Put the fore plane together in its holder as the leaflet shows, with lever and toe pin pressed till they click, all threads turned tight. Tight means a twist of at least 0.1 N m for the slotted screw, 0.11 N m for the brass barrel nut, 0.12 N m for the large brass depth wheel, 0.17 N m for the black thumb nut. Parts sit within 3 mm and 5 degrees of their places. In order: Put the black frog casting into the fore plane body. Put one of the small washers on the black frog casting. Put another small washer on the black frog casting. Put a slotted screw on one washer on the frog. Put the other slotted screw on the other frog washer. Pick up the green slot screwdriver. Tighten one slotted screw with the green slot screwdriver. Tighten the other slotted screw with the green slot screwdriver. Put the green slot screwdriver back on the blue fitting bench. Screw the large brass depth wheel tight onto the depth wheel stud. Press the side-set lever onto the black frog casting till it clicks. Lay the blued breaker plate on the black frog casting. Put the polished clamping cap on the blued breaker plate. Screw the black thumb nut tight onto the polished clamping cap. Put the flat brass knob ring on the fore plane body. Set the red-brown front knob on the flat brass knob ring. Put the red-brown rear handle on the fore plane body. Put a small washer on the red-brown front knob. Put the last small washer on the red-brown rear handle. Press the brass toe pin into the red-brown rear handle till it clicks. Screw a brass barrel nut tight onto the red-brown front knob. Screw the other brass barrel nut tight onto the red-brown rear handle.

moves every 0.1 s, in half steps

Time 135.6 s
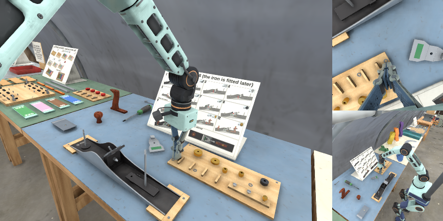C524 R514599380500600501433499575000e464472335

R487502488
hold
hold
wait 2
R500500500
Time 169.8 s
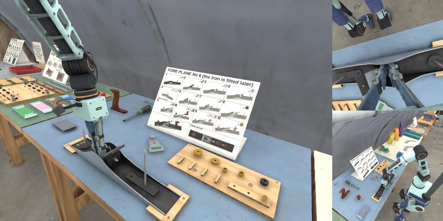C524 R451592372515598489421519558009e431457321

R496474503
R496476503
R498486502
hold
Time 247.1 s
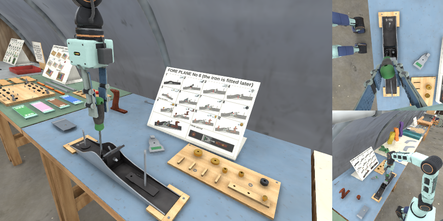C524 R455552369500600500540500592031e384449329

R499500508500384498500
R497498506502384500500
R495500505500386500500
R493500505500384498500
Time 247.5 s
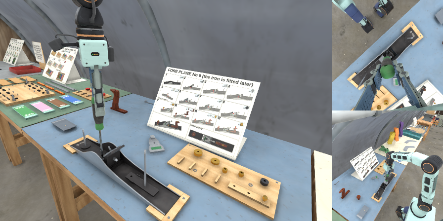C524 R454552371500600500455500589031e385448328

R494500503500390498500
R496500502500430500500
R498504500500474502500
R500508500
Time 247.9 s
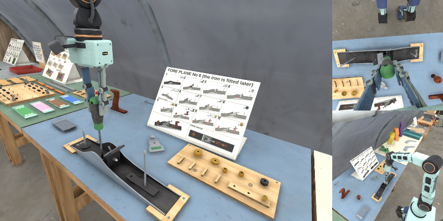C524 R453552372500600500410500544031e385448327

R500510500
hold
hold
R500500500
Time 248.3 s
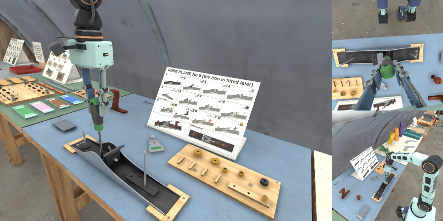C524 R453553372500600500409500542031e386448327

R500494500
hold
R502500500
R502508500
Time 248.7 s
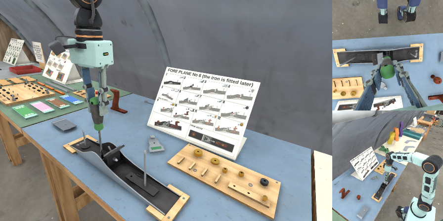C524 R453553372500600500410500543031e386448327

R500510500
hold
hold
R502504498500544500500
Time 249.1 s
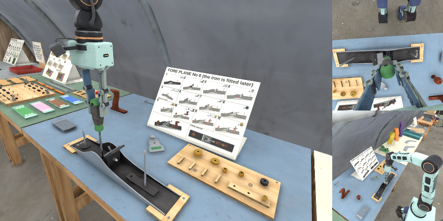C524 R453553372500600500412500547031e386448327

R504504497500588500500e494502513
R504504497500602500500
R504504497498604500500
R505504495500606500500
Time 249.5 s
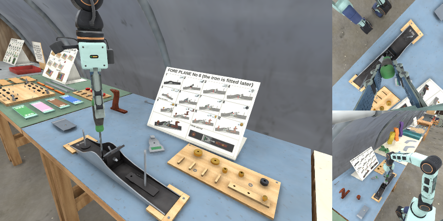C524 R455553371500600500469500595031e385449329

R503504494500606500500
R501504494500604500500
R501504494498606500500
R499504494500604502500
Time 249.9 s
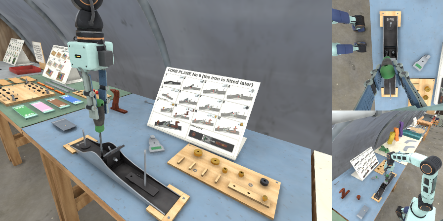C524 R455553369500600500546500589031e384449330

R499504494500606500500
R497504496500606500500
R495504495500604500500
R494504497500606500500
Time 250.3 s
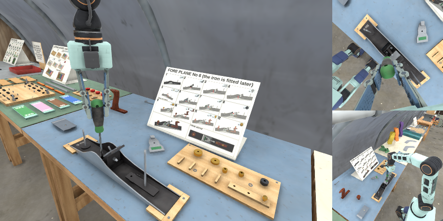C524 R454553368500600500595500530031e382449331

R494504497500604500500
R494504499500604502500
R494504499500598500500
R496498502500560500500
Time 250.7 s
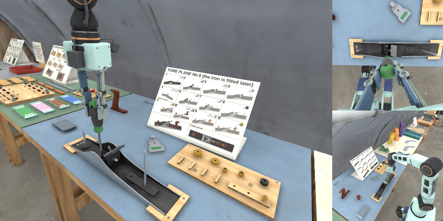C524 R453553367500600500593500464031e380449332

R500492502500510500500
R504490500500450500500
R506492501502404498500
R508496501502386498500
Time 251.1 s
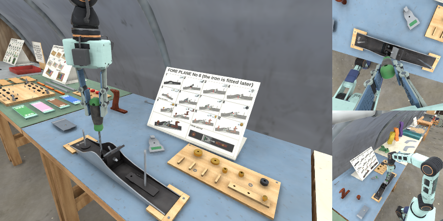C524 R454552368500600500600500505031e381448330

R508500503500384498500
R505500505500384498500
R503500506500386500500
R503500508500386500500
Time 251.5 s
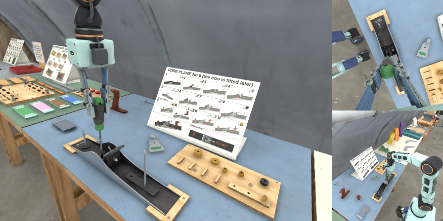C524 R455552369500600500560500580031e383448330

R503500508502384500500
R499500508502382500500
R497500506500384498500
R495500507500382498500
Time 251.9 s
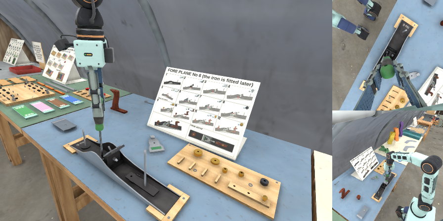C524 R455552370500600500485500599031e385449329

R495498507502386500500
R495498505500382500500
R494500503500392500500
R494502501500432500500
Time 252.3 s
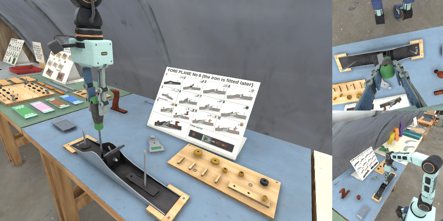C524 R453552372500600500412500548031e385448327

R498504500500474500500
R500508500
R500510500
R500508500
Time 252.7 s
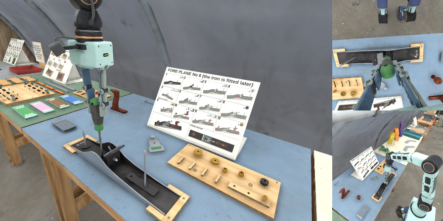C524 R453553372500600500410500543031e386448327

hold
hold
R500500500
R500494500
hold
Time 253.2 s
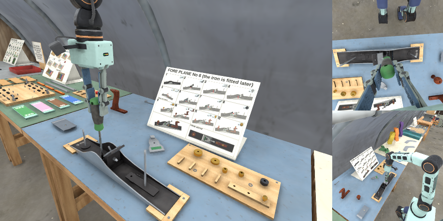C524 R453552372500600499410500543031e385448327

R500500500
R500506502
R500510500
R500506500
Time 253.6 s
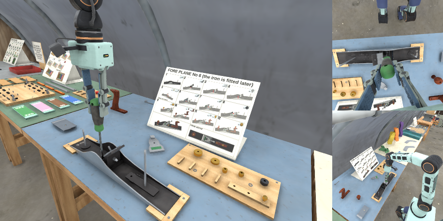C524 R453553372500600500410500543031e386448328

hold
R500504500
hold
R500504500500506500500
R502504498500542500500e495502509
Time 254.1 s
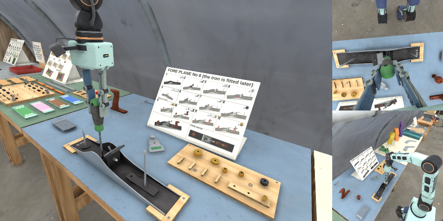C524 R453553372500600500412500548031e386449328

R506504497500582500500
R506504497500602500500
R504504497500604500500
R505504495500606500500
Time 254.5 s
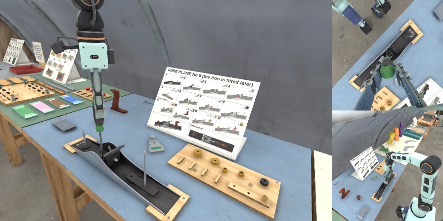C524 R455553371500600500460500592031e385449330

R503504494500604500500
R503504494500604500500
R501504494500602500500
R499504494500604500500
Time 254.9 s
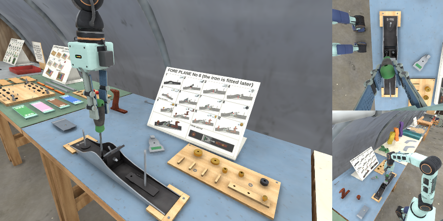C524 R455553369500600500546500589031e384449331

R499504494500606500500
R497504496500604500500
R497504496500606500500
R495504495500604500500e487500510
